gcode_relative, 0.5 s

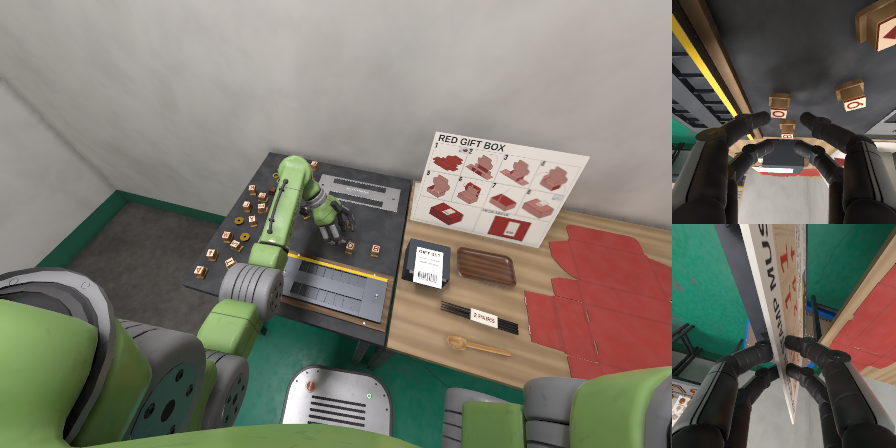R -17 -672 1117, -10 -36 -93, 98 14 -16, 0, tips 18 -7 145, 18 7 146, -18 7 146, -18 -6 146. L 527 39 896, -13 -54 -83, 98 -19 -3, 31, tips 19 25 145, 18 -23 145, -18 -20 145, -18 20 144. Base. Head 8 55. Camera 103 8 1559, 57 8 -82, 14 -99 0

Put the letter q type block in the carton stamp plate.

T1 G91 G1 X0.4 Y-0.2 Z-0.1 A0.0 B0.0 C0.0 S0.5
T2 G91 G1 X45.0 Y-11.6 Z2.0 A16.8 B0.4 C13.5 S43.6
